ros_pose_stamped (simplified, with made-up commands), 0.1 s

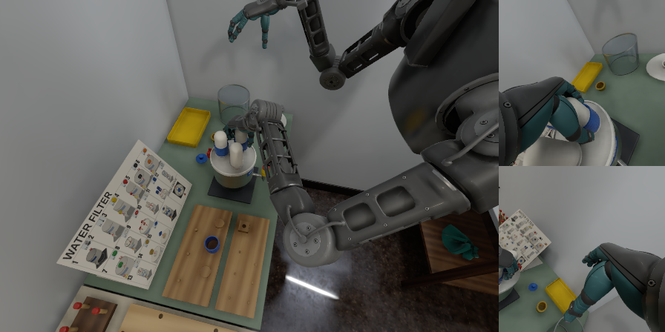R 509 -244 1254, 24 9 -97, 91 33 25, 96, tips 15 -12 123, 21 106 124, 4 106 125, -13 107 122. L 484 -24 1011, -1 1 -100, -86 51 2, 60, tips 14 -9 125, 21 -84 125, 4 -84 125, -12 -84 122. Base. Camera 374 519 1638, 8 -56 -82, -98 -19 3
right_pose: {position: {x: 0.5088, y: -0.2438, z: 1.2537}, orientation: {x: 0.567, y: 0.814, z: 0.106, w: 0.072}}
right_gripper: {position: 0.0960}
right_thumb: {thumb_x: 0.0151, thumb_y: -0.0122, thumb_z: 0.1230}
right_index: {index_x: 0.0211, index_y: 0.1057, index_z: 0.1242}
right_middle: {middle_x: 0.0040, middle_y: 0.1063, middle_z: 0.1253}
right_ring: {ring_x: -0.0125, ring_y: 0.1067, ring_z: 0.1216}
left_pose: {position: {x: 0.4844, y: -0.0242, z: 1.0105}, orientation: {x: 0.492, y: -0.870, z: -0.006, w: 0.004}}
left_gripper: {position: 0.0601}
left_thumb: {thumb_x: 0.0144, thumb_y: -0.0092, thumb_z: 0.1245}
left_index: {index_x: 0.0210, index_y: -0.0841, index_z: 0.1250}
left_middle: {middle_x: 0.0040, middle_y: -0.0845, middle_z: 0.1252}
left_ring: {ring_x: -0.0123, ring_y: -0.0844, ring_z: 0.1216}
base: {forward: 0.0000, left: 0.0000, turn_left: 0.000}

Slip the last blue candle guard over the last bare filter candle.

right_thumb: {thumb_x: 0.0149, thumb_y: -0.0120, thumb_z: 0.1231}
right_ring: {ring_x: -0.0126, ring_y: 0.1067, ring_z: 0.1216}
left_pose: {position: {x: 0.4844, y: -0.0242, z: 1.0235}, orientation: {x: 0.492, y: -0.870, z: -0.006, w: 0.004}}
left_gripper: {position: 0.0604}
left_thumb: {thumb_x: 0.0141, thumb_y: -0.0088, thumb_z: 0.1246}
left_index: {index_x: 0.0209, index_y: -0.0839, index_z: 0.1249}
left_middle: {middle_x: 0.0039, middle_y: -0.0841, middle_z: 0.1252}
left_ring: {ring_x: -0.0123, ring_y: -0.0845, ring_z: 0.1216}
base: {forward: 0.0001, left: 0.0000, turn_left: 0.000}
